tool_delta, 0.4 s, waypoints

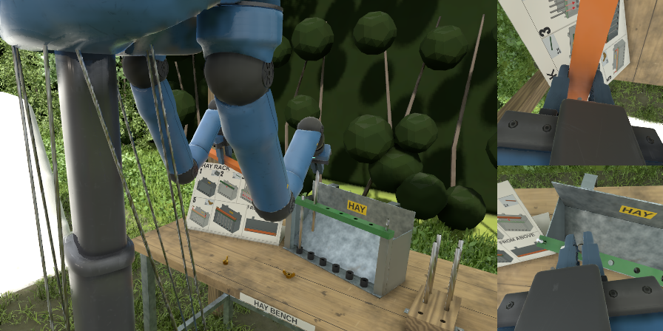R 251 338 1241, 28 72 64, 91 1 -41, 11. L -85 370 1470, 11 96 27, -74 25 -62, 30. Base. Camera 687, 1 26 97, 100 -3 0

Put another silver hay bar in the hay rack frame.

R451500550499499500489 L500500500501500500470 B500500500
